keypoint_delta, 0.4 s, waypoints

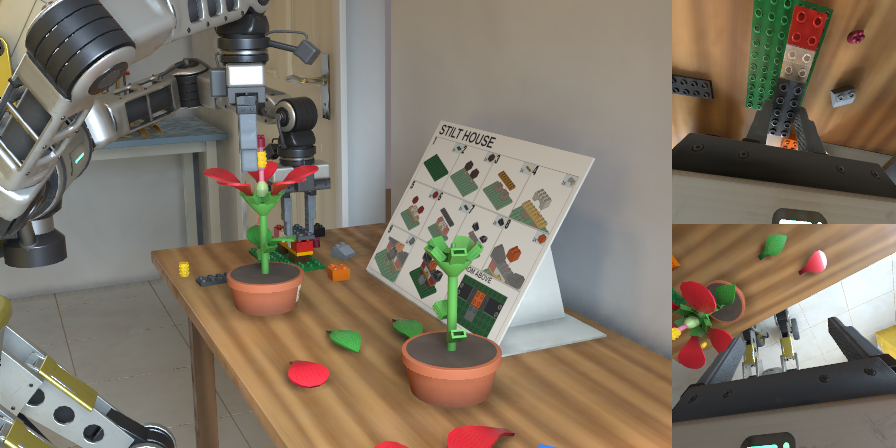R -120 195 1113, 0 100 0, 13 0 -99, 110. L -75 403 1502, 0 100 0, 92 0 39, 31. Base. Camera 475, 0 26 97, 100 2 0

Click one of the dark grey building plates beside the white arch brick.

L502503501471500488528500512 B500500500
